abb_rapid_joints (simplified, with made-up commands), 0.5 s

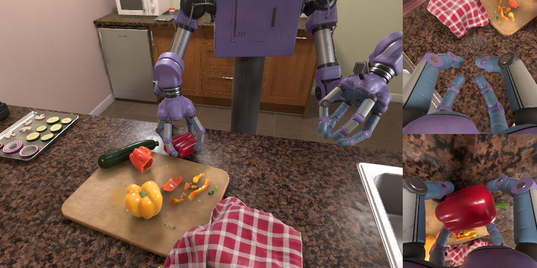R joints 8 22 123 89 -146 7, 512 -298 34, 26 11 -96, 36 91 20, 91, tips 0 -55 179, 57 -1 179, -1 56 179, -56 0 179. L joints 30 7 107 89 -125 142, 664 132 191, 42 -60 -68, -36 -80 48, 39, tips 0 29 179, 30 0 179, 0 -30 179, -30 0 179. Camera 1240 -206 618, -81 -2 -59, -1 100 -2
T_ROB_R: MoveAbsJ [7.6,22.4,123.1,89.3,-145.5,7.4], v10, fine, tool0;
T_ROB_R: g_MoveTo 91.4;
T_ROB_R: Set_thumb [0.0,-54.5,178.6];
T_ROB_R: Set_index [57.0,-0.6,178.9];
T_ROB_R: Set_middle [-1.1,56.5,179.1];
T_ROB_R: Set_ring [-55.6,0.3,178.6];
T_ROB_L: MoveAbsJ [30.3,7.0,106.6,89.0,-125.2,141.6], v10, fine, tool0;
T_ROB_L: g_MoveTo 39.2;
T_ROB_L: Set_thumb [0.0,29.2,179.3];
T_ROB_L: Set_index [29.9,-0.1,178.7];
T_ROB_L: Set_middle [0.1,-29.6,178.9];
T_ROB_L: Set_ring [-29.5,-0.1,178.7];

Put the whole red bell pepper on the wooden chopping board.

T_ROB_R: MoveAbsJ [8.0,21.8,123.0,90.0,-147.5,8.5], v10, fine, tool0;
T_ROB_R: g_MoveTo 66.5;
T_ROB_R: Set_thumb [0.0,-44.5,177.5];
T_ROB_R: Set_index [50.6,0.0,177.5];
T_ROB_R: Set_middle [-0.5,46.9,177.2];
T_ROB_R: Set_ring [-45.0,-0.4,177.5];
T_ROB_L: g_MoveTo 39.3;
T_ROB_L: Set_thumb [0.0,29.3,179.3];
T_ROB_L: Set_index [30.1,-0.1,178.7];
T_ROB_L: Set_middle [0.1,-29.7,178.8];
T_ROB_L: Set_ring [-29.4,-0.1,178.7];
